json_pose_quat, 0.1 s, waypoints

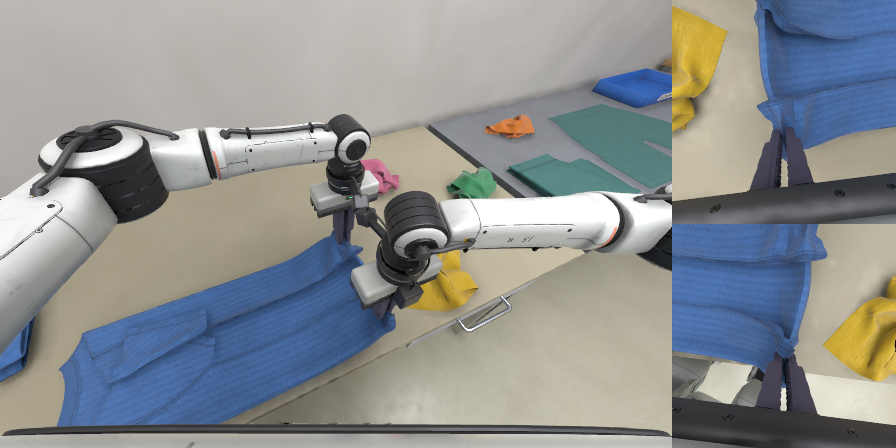R 327 -89 894, 0 0 -100, 39 -92 0, 7. L 505 -16 894, 0 0 -100, -40 92 0, 8. Base. Head 0 50. Camera 147 0 1368, 64 0 -77, 0 -100 0
{"right": {"position": [0.327, -0.089, 0.894], "rotation": [0.001, 0.980, 0.199, 0.000], "gripper": 0.007}, "left": {"position": [0.505, -0.016, 0.894], "rotation": [0.001, 0.204, -0.979, -0.002], "gripper": 0.008}, "base": [0.000, 0.000, 0.000], "head": [0.001, 0.873]}

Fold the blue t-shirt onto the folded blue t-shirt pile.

{"right": {"position": [0.330, -0.094, 0.925], "rotation": [0.001, 0.980, 0.199, 0.001], "gripper": 0.006}, "left": {"position": [0.506, -0.019, 0.925], "rotation": [0.002, 0.201, -0.980, 0.002], "gripper": 0.005}, "head": [-0.004, 0.872]}
